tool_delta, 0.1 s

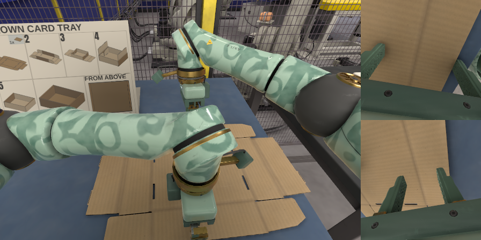R 31 327 376, 4 97 -22, -10 22 97, 50. L 23 369 160, 0 100 3, 9 3 -100, 110. Base. Head -3 40. Camera 383, 0 64 77, 100 0 0

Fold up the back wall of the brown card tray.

R500503501499500500500 L500498501501500500499 B500500500
